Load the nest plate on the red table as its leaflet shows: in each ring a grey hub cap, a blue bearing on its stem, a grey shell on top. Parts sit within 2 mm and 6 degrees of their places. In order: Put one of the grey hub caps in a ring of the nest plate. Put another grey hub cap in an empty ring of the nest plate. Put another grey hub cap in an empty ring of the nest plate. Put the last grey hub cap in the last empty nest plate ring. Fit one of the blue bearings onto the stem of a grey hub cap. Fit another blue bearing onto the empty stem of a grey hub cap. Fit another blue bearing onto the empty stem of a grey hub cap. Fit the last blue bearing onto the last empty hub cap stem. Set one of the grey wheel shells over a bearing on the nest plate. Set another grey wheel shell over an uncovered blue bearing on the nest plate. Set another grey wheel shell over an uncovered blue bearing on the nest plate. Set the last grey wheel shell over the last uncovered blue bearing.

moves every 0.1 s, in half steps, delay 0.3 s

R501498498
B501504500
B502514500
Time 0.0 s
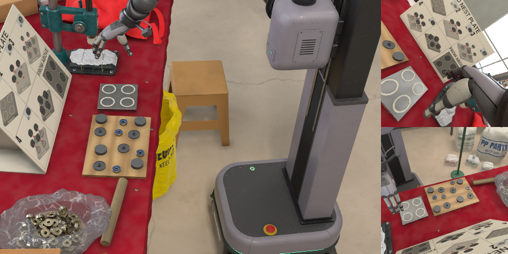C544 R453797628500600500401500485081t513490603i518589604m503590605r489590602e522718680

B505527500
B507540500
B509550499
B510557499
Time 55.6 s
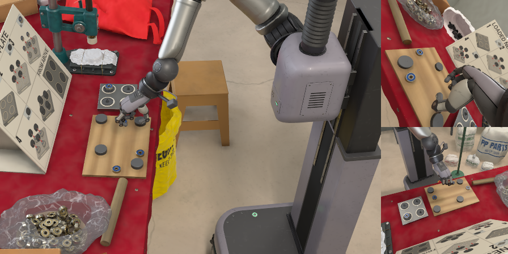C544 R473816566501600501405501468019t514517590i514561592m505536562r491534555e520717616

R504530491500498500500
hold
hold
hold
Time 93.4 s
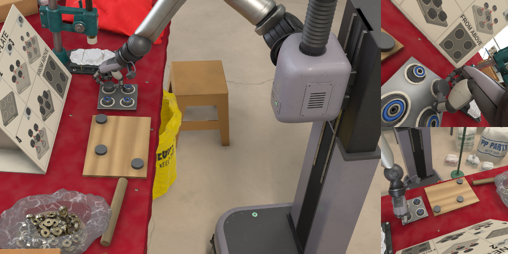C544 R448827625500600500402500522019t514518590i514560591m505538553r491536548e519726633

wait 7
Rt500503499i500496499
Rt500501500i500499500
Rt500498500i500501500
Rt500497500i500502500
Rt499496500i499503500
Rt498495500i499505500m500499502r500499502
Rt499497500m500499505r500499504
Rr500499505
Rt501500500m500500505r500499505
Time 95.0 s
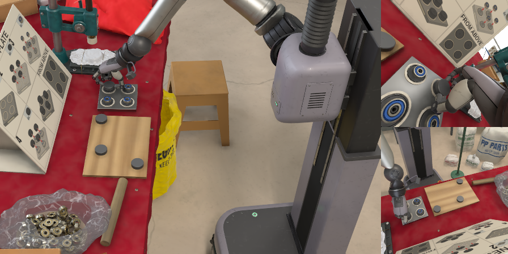C544 R448827625500600500402500522024t513514590i513563591m505538553r491536548e518726633

Rm500500505r500499504
hold
hold
R501486498
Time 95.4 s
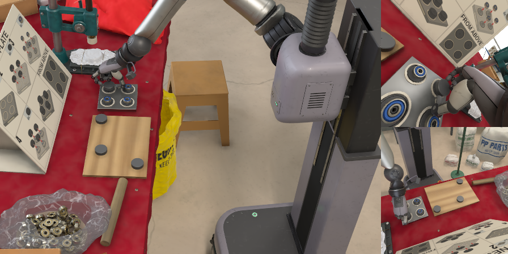C544 R448827625500600500402500522027t513512590i513567591m505537560r491534554e518726633

R501470496
R500452486
R500442468500496500500e513454450
R497450439500486500500e508462444
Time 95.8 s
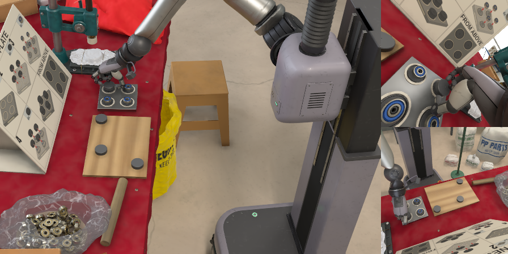C544 R448826625500600500402500522027t513512591i513567591m505537562r491534555e519725632

R495466410500474500500e502476442
R493482389500466500500e493490441
R493494382500464500500e490498439
R494502385500466500500e487506439
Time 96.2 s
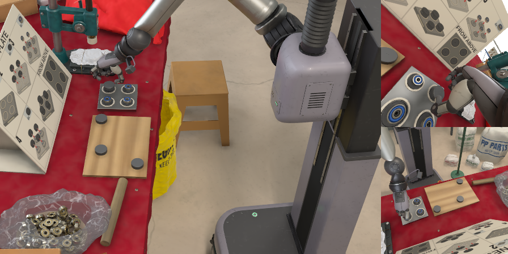C544 R448817616500600499401500515027t513512591i513567591m505537562r491534555e520718623

R495510393500470500500e485514445
R498524420500480500500
R499532450
R499532477
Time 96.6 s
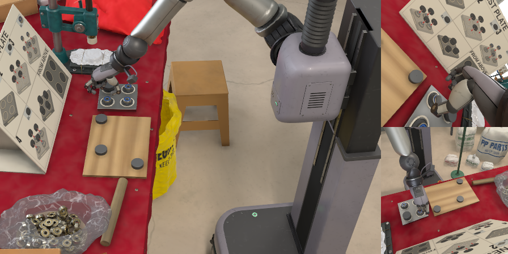C544 R446817599500600500400500497027t513512591i513567591m505537562r491534555e518719613

R499524492
hold
hold
hold
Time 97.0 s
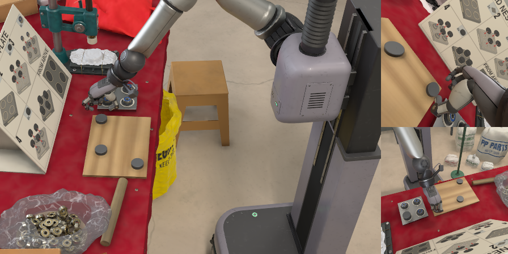C544 R446823590500600500400500490027t513512591i513567591m505537562r491534555e515724613

hold
R501512498502500501500
R501526498
R500534500
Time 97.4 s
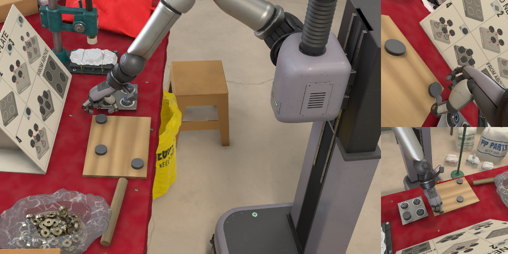C544 R446823590500600500400500491027t513512591i513567591m505537562r491534555e515724614

R500532500
R500520500
hold
hold
